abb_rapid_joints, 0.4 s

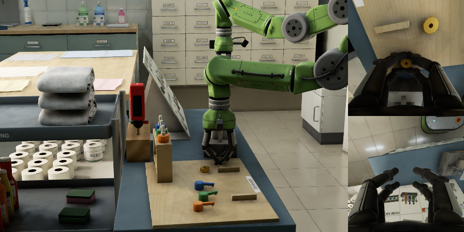R joints 34 -13 68 52 128 137 4, 432 -435 171, 0 0 -100, 0 100 0, 30, tips 18 -23 147, 18 23 147, -18 23 147, -18 -23 147. L joints -19 -12 41 63 143 112 -17, 442 73 23, 0 0 -100, 100 1 0, 0, tips 19 6 145, 18 -4 145, -18 -5 145, -18 5 145. Torso joints 791. Base. Camera 433 1471 519, 9 -96 -26, -100 -9 -1
T_ROB_R: MoveAbsJ [34.1,-13.1,68.4,52.1,128.4,136.8,4.2], vmax, fine, tool0;
T_ROB_R: g_MoveTo 29.7;
T_ROB_R: Set_thumb [18.4,-22.8,146.5];
T_ROB_R: Set_index [18.4,22.9,146.7];
T_ROB_R: Set_middle [-18.4,22.9,146.7];
T_ROB_R: Set_ring [-18.4,-22.9,146.7];
T_ROB_L: MoveAbsJ [-18.9,-12.5,40.8,63.5,143.4,112.2,-17.2], vmax, fine, tool0;
T_ROB_L: g_MoveTo 0.0;
T_ROB_L: Set_thumb [18.7,6.2,145.5];
T_ROB_L: Set_index [18.4,-4.5,145.4];
T_ROB_L: Set_middle [-18.4,-5.2,145.1];
T_ROB_L: Set_ring [-18.4,5.4,145.2];
Set_torso [790.5];
Set_base [0.0,0.0,0.0];

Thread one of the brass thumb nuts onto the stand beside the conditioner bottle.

T_ROB_R: g_MoveTo 30.2;
T_ROB_R: Set_thumb [18.4,-23.4,147.1];
T_ROB_R: Set_index [18.4,23.4,146.8];
T_ROB_R: Set_middle [-18.4,23.4,146.8];
T_ROB_R: Set_ring [-18.4,-23.4,146.8];
T_ROB_L: MoveAbsJ [-19.1,-15.7,48.0,66.3,137.9,122.2,-22.5], vmax, fine, tool0;
T_ROB_L: Set_thumb [18.7,-4.7,140.5];
T_ROB_L: Set_index [18.4,11.5,137.4];
T_ROB_L: Set_middle [-18.4,11.7,137.2];
T_ROB_L: Set_ring [-18.4,-10.5,137.3];
